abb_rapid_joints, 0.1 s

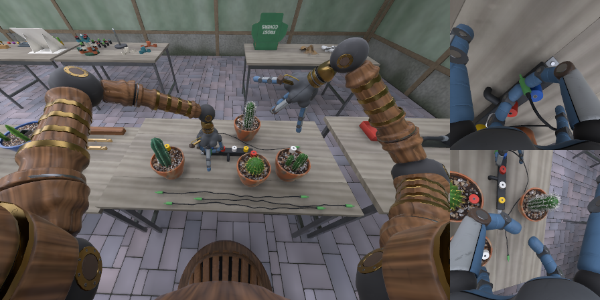R joints 55 70 -58 119 81 -93 90, 681 -201 357, 37 41 -83, 80 -59 6, 25, tips 0 -22 163, 144 0 159, 0 22 163, -144 0 159. L joints 28 99 -119 100 94 -59 -22, 667 103 43, 0 0 -100, 0 100 0, 8, tips 0 14 162, 117 0 176, 2 -14 161, -118 0 176. Torso joints 307. Base. Camera 113 1 746, 63 2 -77, 3 -100 0
T_ROB_R: MoveAbsJ [55.1,69.8,-58.3,118.9,80.8,-93.3,90.0], vmax, fine, tool0;
T_ROB_R: g_MoveTo 25.1;
T_ROB_R: Set_thumb [0.0,-22.3,162.7];
T_ROB_R: Set_index [144.1,0.0,159.4];
T_ROB_R: Set_middle [0.0,22.4,162.9];
T_ROB_R: Set_ring [-144.1,0.0,159.4];
T_ROB_L: MoveAbsJ [28.4,99.0,-119.5,99.8,94.5,-59.4,-22.2], vmax, fine, tool0;
T_ROB_L: g_MoveTo 7.8;
T_ROB_L: Set_thumb [0.0,13.5,161.6];
T_ROB_L: Set_index [117.5,0.0,176.2];
T_ROB_L: Set_middle [1.8,-13.9,160.9];
T_ROB_L: Set_ring [-117.7,0.0,176.3];
Set_torso [306.8];
Set_base [0.0,0.0,0.0];

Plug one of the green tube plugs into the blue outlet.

T_ROB_R: MoveAbsJ [55.1,69.9,-58.3,118.8,80.8,-93.3,90.0], vmax, fine, tool0;
T_ROB_R: g_MoveTo 25.7;
T_ROB_R: Set_thumb [0.0,-22.6,162.8];
T_ROB_R: Set_index [146.6,0.0,156.9];
T_ROB_R: Set_middle [0.0,23.1,163.0];
T_ROB_R: Set_ring [-146.6,0.0,156.9];
T_ROB_L: MoveAbsJ [28.3,98.9,-119.5,99.5,94.6,-59.4,-22.4], vmax, fine, tool0;
T_ROB_L: g_MoveTo 0.0;
T_ROB_L: Set_thumb [0.0,-3.4,147.6];
T_ROB_L: Set_index [116.5,0.0,176.2];
T_ROB_L: Set_middle [-0.2,10.9,139.8];
T_ROB_L: Set_ring [-116.8,0.0,175.7];
Set_base [-0.2,-0.1,0.0];
